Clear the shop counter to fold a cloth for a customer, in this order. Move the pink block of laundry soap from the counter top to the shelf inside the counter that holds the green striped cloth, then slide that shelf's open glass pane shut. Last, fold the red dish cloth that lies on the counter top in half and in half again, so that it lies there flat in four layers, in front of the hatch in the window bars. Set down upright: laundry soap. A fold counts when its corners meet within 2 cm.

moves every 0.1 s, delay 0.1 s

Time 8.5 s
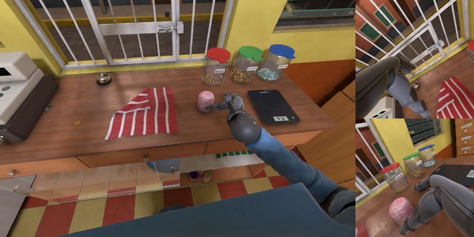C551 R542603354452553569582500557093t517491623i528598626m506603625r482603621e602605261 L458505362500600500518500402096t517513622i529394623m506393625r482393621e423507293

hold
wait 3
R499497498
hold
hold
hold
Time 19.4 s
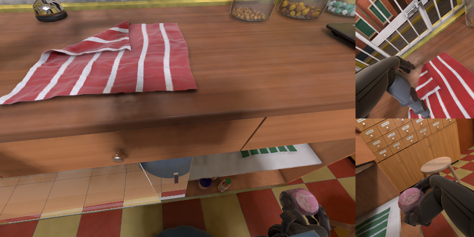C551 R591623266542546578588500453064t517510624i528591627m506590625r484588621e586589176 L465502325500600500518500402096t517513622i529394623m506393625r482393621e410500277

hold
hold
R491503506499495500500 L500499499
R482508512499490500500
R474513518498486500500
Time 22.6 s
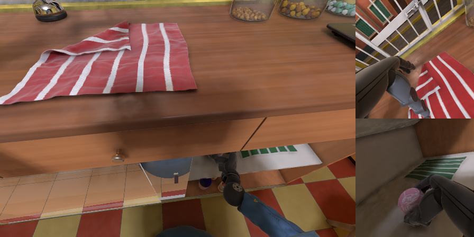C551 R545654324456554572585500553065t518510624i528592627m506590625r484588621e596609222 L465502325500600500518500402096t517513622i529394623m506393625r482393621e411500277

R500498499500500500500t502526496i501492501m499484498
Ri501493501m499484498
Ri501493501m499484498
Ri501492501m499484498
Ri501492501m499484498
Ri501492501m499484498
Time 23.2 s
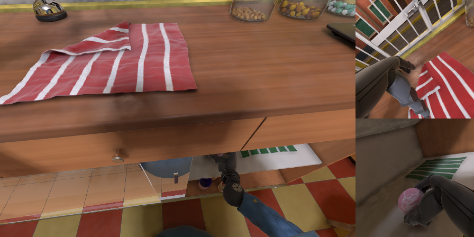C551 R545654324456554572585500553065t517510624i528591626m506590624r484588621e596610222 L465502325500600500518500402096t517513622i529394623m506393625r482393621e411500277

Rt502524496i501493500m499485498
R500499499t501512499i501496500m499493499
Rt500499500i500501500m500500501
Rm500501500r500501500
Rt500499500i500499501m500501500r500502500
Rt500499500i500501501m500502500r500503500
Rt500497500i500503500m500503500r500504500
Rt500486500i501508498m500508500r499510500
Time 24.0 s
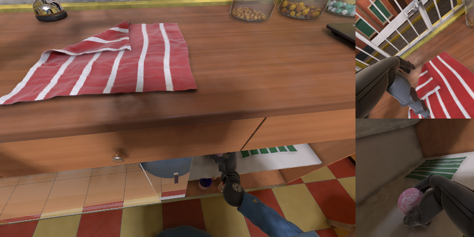C551 R545654324456554572585500553072t517506624i528595627m506593625r483591621e596610222 L465502325500600500518500402096t517513622i529394623m506393625r482393621e411500277

Rt500484499i501511497m500508500r499510500
Rt500488499
Rt500497499
Rt500501500
hold
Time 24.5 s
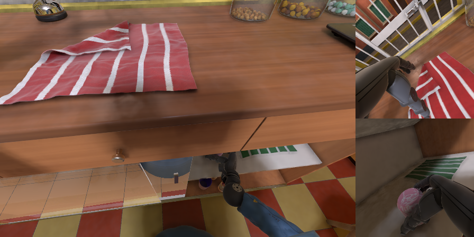C551 R545654324456554572585500553095t517491623i529605624m506601625r483601621e596610222 L465502325500600500518500402096t517513622i529394623m506393625r482393621e411500277

Ri500501500
Ri500499500
Ri500498501
R504494494i500497501
R510487485i500497501
R515481475500499500500
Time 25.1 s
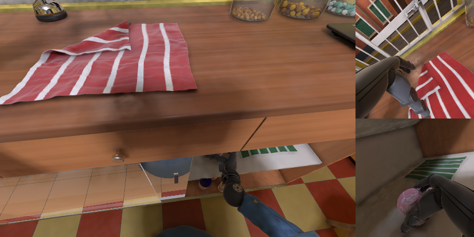C551 R547653322456554572585500553093t517492623i529603625m506601625r483601621e599608219 L465502325500600500518500402096t517513622i529394623m506393625r482393621e411500277

R517477469501498499500e526480480
R511480467503496496500e523480481
R501486468505493492500e515484483
R493492471507491489500e509489487
R489495474507490488500
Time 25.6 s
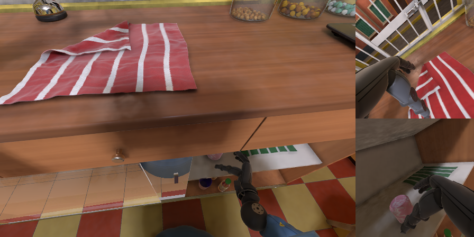C551 R551644306455554570580490559093t517492623i529601625m506601625r483601621e609598209 L465502325500600500518500402096t517513622i529394623m506393625r482393621e411500277

R487497475507489488500
R487497475507489488500
R487497475507489488500
R487497476507489488500
R487497476507489488500
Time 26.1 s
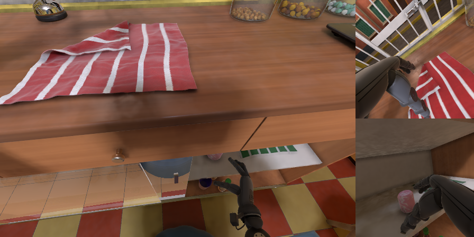C551 R544643292454556568561465571093t517492623i529601625m506601625r483601621e612594205 L465502325500600500518500402096t517513622i529394623m506393625r482393621e411500277

R487498476507490488500
R487498477507490488500
R487498480507489488500
R487499483507489488500
R487501486507489488500
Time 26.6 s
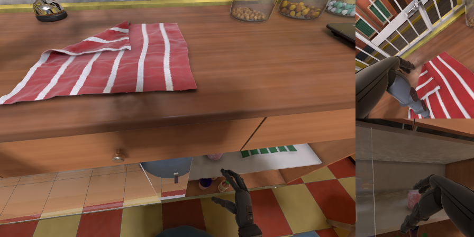C551 R537642281454558567536444574093t517492623i529601625m506601625r483601621e613592204 L465502325500600500518500402096t517513622i529394623m506393625r482393621e411500277

R486501490507489488500
R486502494507489488500
R486503496507489488500
R486503496507489488500
R485502497507490488500
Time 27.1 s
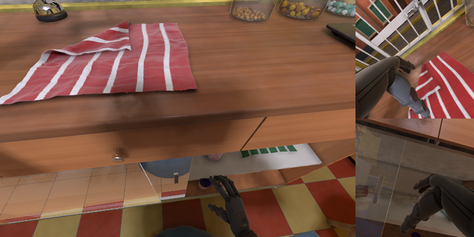C551 R530644277454560565506429570093t517492623i529601625m506601625r483601621e613594207 L465502325500600500518500402096t517513622i529394623m506393625r482393621e411500277

R485503496507490488500
R485503497507489488500
R486503497507489488500
R486502497506489488500
R486502496506489488500
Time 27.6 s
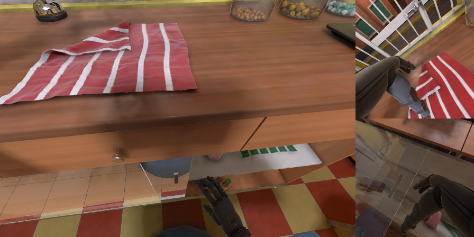C551 R522646275456563564475423558093t517492623i529601625m506601625r483601621e613596211 L465502325500600500518500402096t517513622i529394623m506393625r482393621e411500277

R485503496507490489500
R485503497507490489500
R482503499507490488500
R478502502506490489500
R476501506504493493500
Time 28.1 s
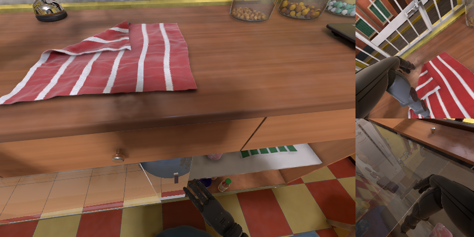C551 R513649274458564564448425541093t517492623i529601625m506601625r483601621e610599214 L465502325500600500518500402096t517513622i529394623m506393625r482393621e411500277

R476499510502497497500
R482499509
hold
hold
hold
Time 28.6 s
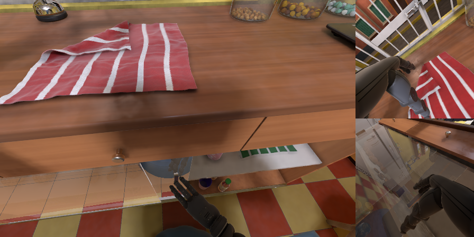C551 R504649277458564564443426537092t517493623i529601625m506601625r483598621e605603215 L465502325500600500518500402096t517513622i529394623m506393625r482393621e411500277

Ri500501499
Rt518510502i500504498m500504500
Rt548537495i503523489m500514498r499512498
Rt558565478i504533480m500532492r498521494
Rt536583459i504532478m500540483r496539483
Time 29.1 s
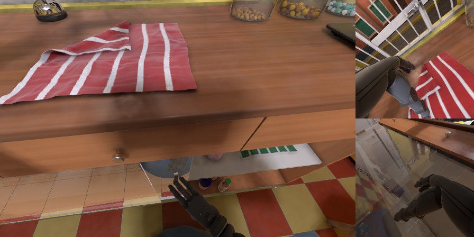C551 R504649277458565564443427537078t564525619i531621615m506617623r483602621e605603215 L465502325500600500518500402096t517513622i529394623m506393625r482393621e411500277

Rt496577455m500533481r496538481
Rm500519485r496536480
Rt482521488i500502497m500508493r497530481
Rt491503501i500496503m500491508r498522486
Rt494492511i499491509m500445523r501491502 L499499499
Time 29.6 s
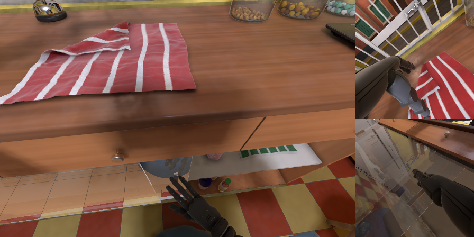C551 R505650276458564564444426537027t561601576i533639601m506649605r481617617e605603215 L465502325500600500518500402096t517513622i529394623m506393625r482393621e410500277

Rt488485516i497477517m500401500r505440493
Rt480480515m500407456r506421457
Rt481485509i499488508m500446440r504439440
Rt487492504i499490505r501480451 L500498498
Rt495495502m500499486
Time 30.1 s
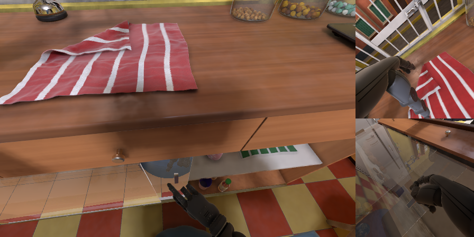C551 R504649278458564564443426537000t538580594i530616618m506540569r487537565e605603215 L465502325500600500518500402096t517513622i529394623m506393625r482393621e411500277

R500499499t497497502m500500496r500501494
hold
R500499502t498499500
R500499504
R499499505t500500499
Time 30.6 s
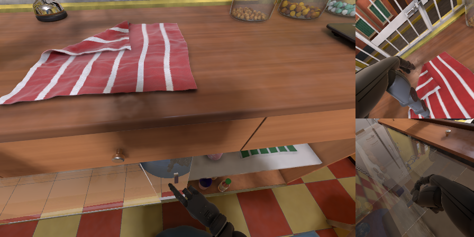C551 R504649279458565564443427537000t535577595i530610621m506540565r487538559e605603215 L465502325500600500518500402096t517513622i529394623m506393625r482393621e411500277

R499499505 L500499499
R499498505
R499498505
R499498505
R500499505
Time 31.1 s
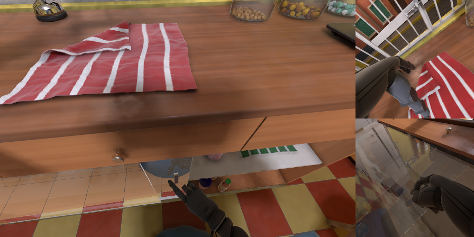C551 R503649282458565564443427537000t535577594i530610621m506540565r487538559e604604217 L465502325500600500518500402096t517513622i529394623m506393625r482393621e411500277

R500499505
R499499505
R500499499
hold
hold
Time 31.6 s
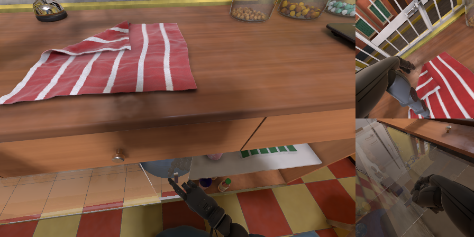C551 R503649283458565564443426537000t535577594i529610621m506540565r487538559e604604218 L465502325500600500518500402096t517513622i529394623m506393625r482393621e411500277

hold
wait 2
R509499501500502500500
R519499502500505501500
R528499503500507502500
R535499506500509503500
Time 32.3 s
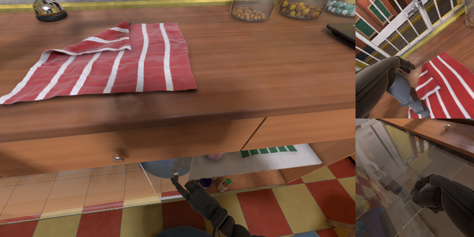C551 R508649282459565564445427539000t535577594i530613620m506540565r487538559e608602217 L465502325500600500518500402096t517513622i529394623m506393625r482393621e411500277

R545498510500512504500i500496502
R552498510500515505500i499495502
R556498510499517506500i499494502e517482492 L501499499
R559498511499517506500e516482491
R559498511499517506500i499492503
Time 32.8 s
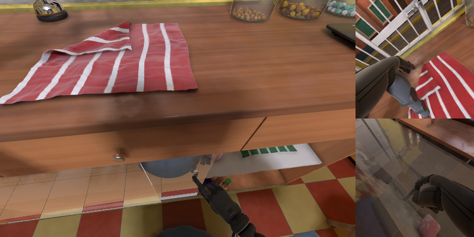C551 R531650283469563571455425548000t535577594i530614619m506540565r487538559e618592215 L465502325500600500518500402096t517513622i529394623m506393625r482393621e411500277

R559499510498518506500i499492503 L501499500
R559499510498518506500i499492503
R560499511498518506500i499491503
R558501511499519506500
R555502511501520506500i499492503
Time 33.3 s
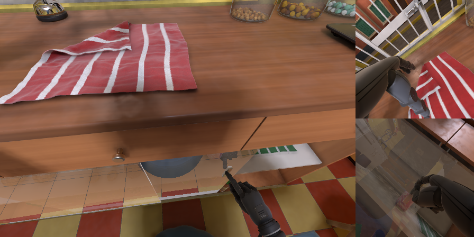C551 R560650285482562577473422557000t535577594i530611620m506540565r487538559e625583213 L465502325500600500518500402096t517513622i529394623m506393625r482393621e411500277

R553503512502521506500
R553503512502522506500
R553503512502522506500
R553503512502522507500
R552503512502521507500
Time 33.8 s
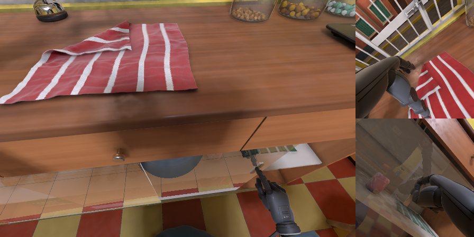C551 R586650288503555583498417555000t535577594i529608621m506540565r487538559e624583209 L465502325500600500518500402096t517513622i529394623m506393625r482393621e411500277

R553503513503521506500i500496501
R553503514503521506500
R553503514502522507500i500498501
R552502515502521507500i500497501
R553502515502521507500i500498501
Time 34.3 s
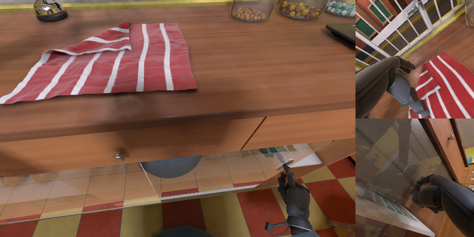C551 R611651292525549584522413544000t535577594i529607622m506540565r487538559e621587208 L465502325500600500518500402096t517513622i529394623m506393625r482393621e411500277

R553502516502521507500i500499500
R553502517502520507500
R550501516501518506500i500501500
R546501516501517506500i500502500
R541500515501515506500i500503500
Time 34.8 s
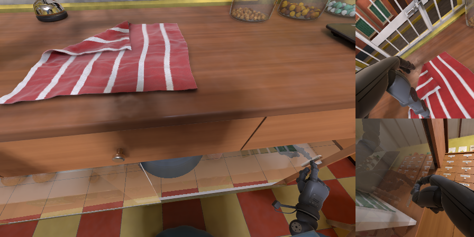C551 R636652297547545576541413527000t535577594i529606622m506540565r487538559e617592211 L465502325500600500518500402096t517513622i529394623m506393625r482393621e411500277

R535499514500512505500i500503499
R529499512500509505500i500504499
R522499510499507504500i501505499
R515499508
hold
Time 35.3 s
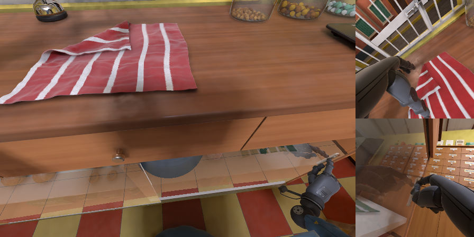C551 R649653300557545569549414516000t535577594i529607622m506540565r487538559e616594214 L465502325500600500518500402096t517513622i529394623m506393625r482393621e411500277

hold
Ri501505498
hold
R506498506
R508498506499500502500i501506497
R509497506
R509498506
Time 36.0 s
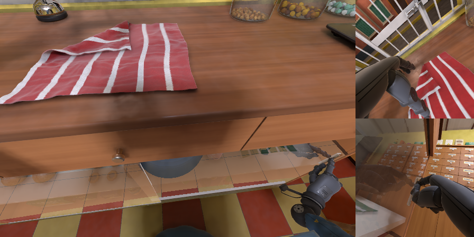C551 R650653300557545569549414515000t535577594i529607622m506540565r487538559e616595215 L465502325500600500518500402096t517513622i529394623m506393625r482393621e411500277

R509498505i501508496
R509498505i501508496
R509497505i501509496
R509497505i501507497
R509497505i501506498
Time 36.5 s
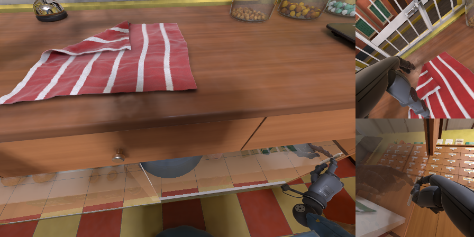C551 R652653301557545569549414515000t535577594i529608620m506540565r487538559e616594215 L465502325500600500518500402096t517513622i529394623m506393625r482393621e411500277

R509497505
R509497505
R509498505i501507498
R509498505
R509497505
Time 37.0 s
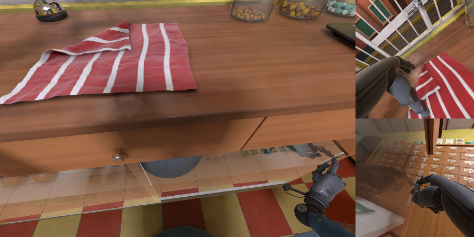C551 R653653301557545569549414515000t535577594i529608621m506540565r487538559e616594215 L465502325500600500518500402096t517513622i529394623m506393625r482393621e411500277

R510497506i501508497
R511497506i501509497
R500499500500500500500i501510496
Ri501511496
Ri500503499
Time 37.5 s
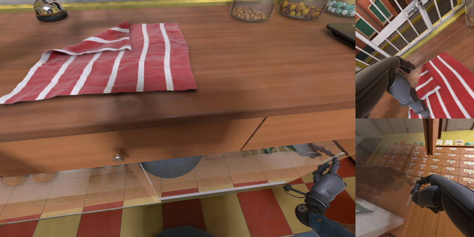C551 R653653300558543570547413515000t535577594i530616618m506540565r487538559e616595216 L465502325500600500518500402096t517513622i529394623m506393625r482393621e411500277

Ri500498501
Ri500496502
Ri500495502
R499499498i499495502
R493499488i499494502
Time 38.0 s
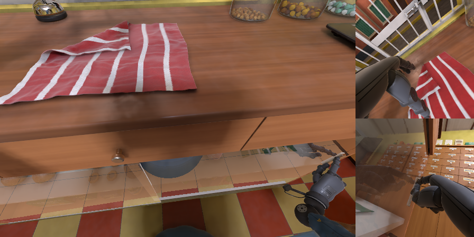C551 R653653301557544569548414515000t535577594i530615619m506540565r487538559e616594215 L465502325500600500518500402096t517513622i529394623m506393625r482393621e411500277

R485498477i500495501
R476497470500498500500i500498501
R469495468501495498500
R461493471501492497500i500501500
R455492476502489496500
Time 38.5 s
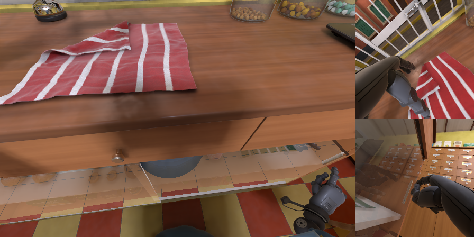C551 R641652287554543572546413517000t535577594i529610621m506540565r487538559e615591204 L465502325500600500518500402096t517513622i529394623m506393625r482393621e410500277

R453491479502487495500
R453490480502486495500
R453490481502486495500
R453491481502486495500
R453491480502486495500
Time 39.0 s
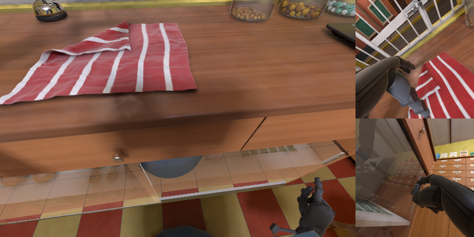C551 R615647277539537584533409525000t535577594i530610621m506540565r487538559e613588197 L465502325500600500518500402096t517513622i529394623m506393625r482393621e411500277

R452490480503486495500
R453490481503487495500
R455491482502487496500
R463492485501489497500
R472494488501491497500
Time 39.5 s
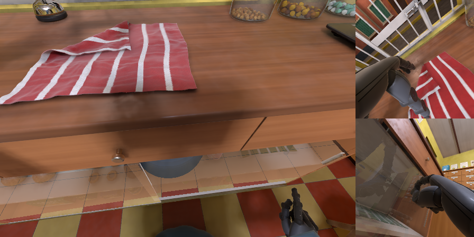C551 R590642268521531593519406528000t535577594i530610621m506540565r487538559e611587193 L465502325500600500518500402096t517513622i529394623m506393625r482393621e411500277

R484497493
hold
hold
hold
hold
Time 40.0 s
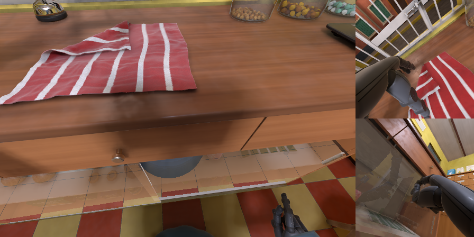C551 R584641265516530594516405528000t535577594i530610621m506540565r487538559e611588193 L465502325500600500518500402096t517513622i529394623m506393625r482393621e411500277

hold
R500499501
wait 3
Rt500498502
Rt499484515i500499501m500499511r500498505
Rt493453530i500498502m500511540r501499527
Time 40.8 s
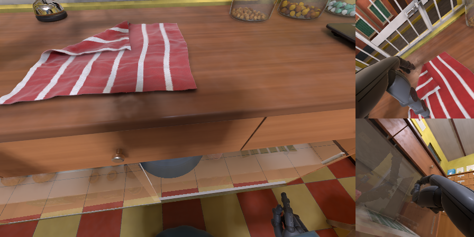C551 R584641266516530594516405528000t535576596i530610621m506540565r487537559e611588193 L465502325500600500518500402096t517513622i529394623m506393625r482393621e411500277

Rt488427527i500496503m500542556r499521554
Rt485430513m500565545r496557555
Rt487452499m500556520r494569533
Rt492476495r496544509
Rm500511499r498519498
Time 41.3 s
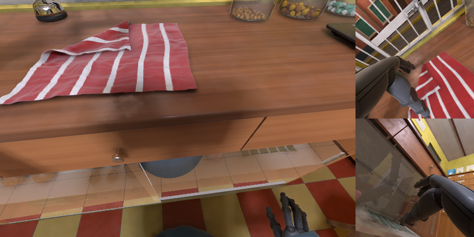C551 R584641266516530594516405528094t519493624i529606623m506601626r483594623e611588193 L465502325500600500518500402096t517513622i529394623m506393625r482393621e411500277

Rr499509498
R500497499 L500497498
R500493499e504496504 L500493497e501495498
R500488500501499500500r500501500e505492505 L500486497501500500500e502489495
R500482500e504487502 L500480496e503485494
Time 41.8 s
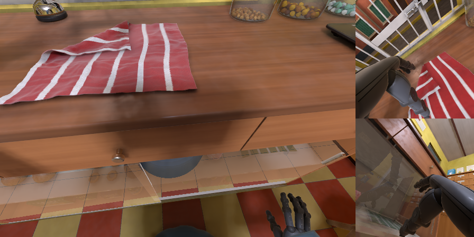C551 R584641267516530594516405528097t517487622i529606623m506607625r482607621e612587195 L465502325500600500518500402096t517513622i529394623m506393625r482393621e411498277

R500477499e505483500 L500476497e506483495
R500473499e507479499 L500472498e508481495
R500474499e505480498 L500474498e508482495
R500476499e504481498 L499476498e507483495
R499477500e503483498 L499478499e506484495
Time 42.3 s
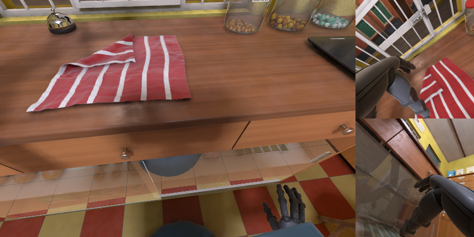C551 R583640273515530594515405527097t517487622i529606623m506607625r482607621e614588201 L464500331500600501518501402096t517513622i529394623m506393625r482393621e413500280

R499479500e502484498 L499480499e506485496
R500481500e501485498 L500481499e505486496
R500481499e500485498 L499481499e505485496
R500479499e501484498 L499480499e505484495
R500478499e502483498 L499479499e506484495
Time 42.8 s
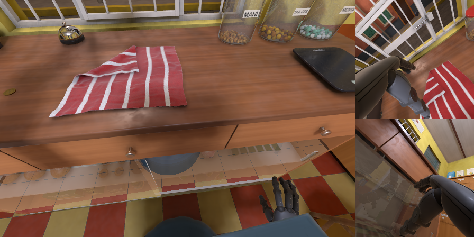C551 R582641279515530594515405527097t517487622i529606623m506607625r482607621e614590205 L463501337500600501518501402096t517513622i529394623m506393625r482393621e415502283

R500480499e501484498 L500480499e506485496
R500480499e500484499 L500481499e506485496
R500477500e501482499 L499478500e507483495
R499477500e501482498 L499478500e507482495
R499479499e501483498 L499479500e507484496
